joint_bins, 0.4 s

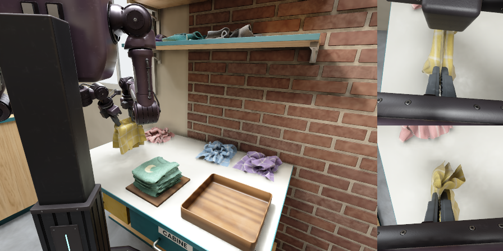R joints -5 3 -15 111 -25 -96 -99, 428 -117 212, 18 -2 -98, -65 -76 -10, 3. L joints 6 21 -66 114 17 -76 11, 352 -52 208, 41 -22 -89, -64 -76 -11, 3. Torso joints 944. Base. Camera -656 -317 530, 94 -11 -32, -11 -99 1

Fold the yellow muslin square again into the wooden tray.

128 128 128 128 128 128 128 8 128 128 128 128 128 128 128 8 128 128 128 128
